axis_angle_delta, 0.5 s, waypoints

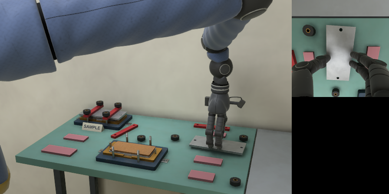R 889 -170 837, 0 0 -100, -91 -42 0, 57, tips 0 -41 177, 15 38 178, -15 38 178. Base. Camera -56 -875 1376, 62 72 -31, 75 -66 -2

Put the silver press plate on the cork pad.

position: -1.5 1.3 5.0; rotation: -0.62 -0.54 -0.57 0.5; gripper: 4.2; thumb: 0.0 2.8 -0.8; index: 0.0 -2.0 -0.5; middle: 0.0 -2.0 -0.5
base: 0.0 0.0 0.0
